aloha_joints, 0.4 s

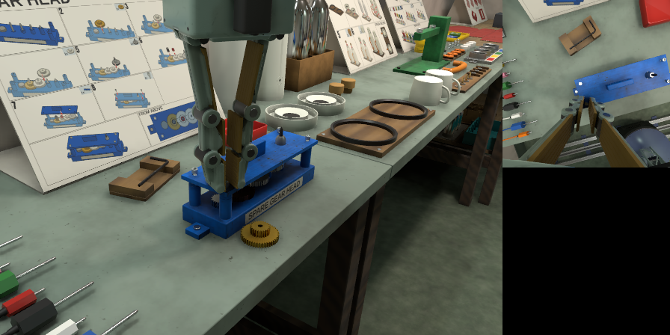R joints -27 59 92 0 29 50, 787 385 92, 0 0 -100, -39 -92 0, 14. Torso joints 233. Base. Camera 464 774 331, 53 -73 -42, -80 -60 4
[-0.471, 1.028, 1.602, -0.007, 0.511, 0.873, 0.08, 0.233, 0.000, 0.000, 0.000]

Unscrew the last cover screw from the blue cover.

[-0.471, 1.028, 1.600, -0.006, 0.515, 1.523, 0.08, 0.233, 0.000, 0.000, 0.000]
